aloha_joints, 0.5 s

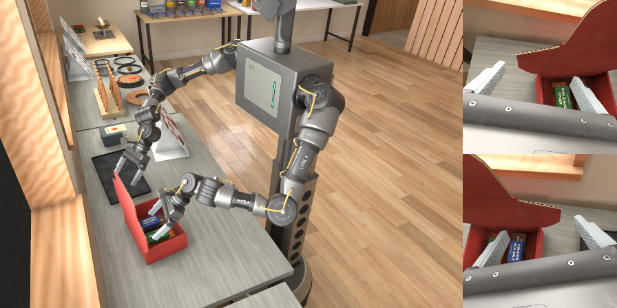R joints 57 41 -80 97 -30 -43 97, 639 -213 227, 67 19 -72, 26 -96 -1, 110. L joints 36 20 -47 93 -32 -62 70, 638 98 228, 68 -18 -71, -26 -97 0, 110. Torso joints 928. Base. Camera 885 946 1125, -45 -68 -57, -84 54 3
[0.632, 0.341, -0.826, 1.632, -0.556, -1.084, 1.217, 1.00, 0.996, 0.713, -1.398, 1.692, -0.528, -0.747, 1.692, 1.00, 0.928, 0.000, 0.000, 0.000]

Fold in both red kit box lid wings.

[0.707, 0.284, -0.951, 1.384, -0.392, -0.931, 1.130, 1.00, 0.975, 0.594, -1.426, 1.465, -0.406, -0.666, 1.573, 1.00, 0.928, 0.000, 0.000, 0.000]
